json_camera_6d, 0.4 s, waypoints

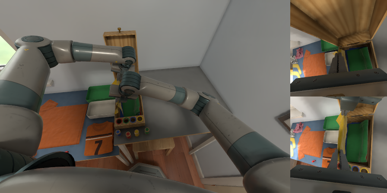R -157 22 639, -40 29 87, 92 13 37, 8. L -183 -123 757, -39 29 87, 92 13 37, 3. Base. Head 10 52. Camera 676, 0 -61 -79
{"right": {"position": [-0.157, 0.022, 0.639], "rotation": [0.007, -0.948, 0.319, 0.918, 0.133, 0.374], "gripper": 0.008}, "left": {"position": [-0.183, -0.123, 0.757], "rotation": [0.004, -0.949, 0.314, 0.921, 0.126, 0.369], "gripper": 0.003}, "base": [0.000, 0.000, 0.000], "head": [0.174, 0.907]}

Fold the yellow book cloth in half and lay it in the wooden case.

{"right": {"position": [-0.178, 0.028, 0.642], "rotation": [0.020, -0.946, 0.322, 0.903, 0.156, 0.401], "gripper": 0.004}, "left": {"position": [-0.204, -0.118, 0.759], "rotation": [0.017, -0.948, 0.316, 0.906, 0.149, 0.396], "gripper": 0.005}, "base": [0.000, 0.000, 0.001], "head": [0.172, 0.907]}
